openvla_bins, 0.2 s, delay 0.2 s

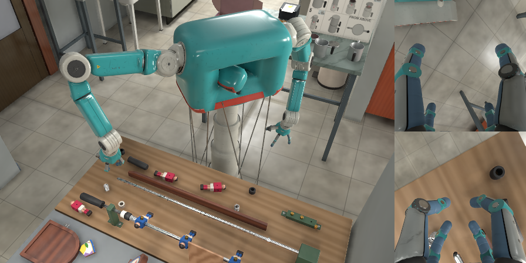R -364 128 1501, -20 45 87, 96 26 8, 44, tips 0 -29 123, 29 0 123, 0 29 123, -29 0 123. L 457 24 2023, -11 45 89, -83 -53 17, 126, tips 0 73 123, 73 0 123, 0 -73 123, -73 0 123. Base. Camera 2032, -1 -71 -70

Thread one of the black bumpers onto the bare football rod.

126 143 115 127 98 97 91 128 128 128 128 128 128 128 128 128 128 128 128 128 128 128 128 128 128 255 128 128 128 128 128 128 128 128 128 128 128 128 128 128 128
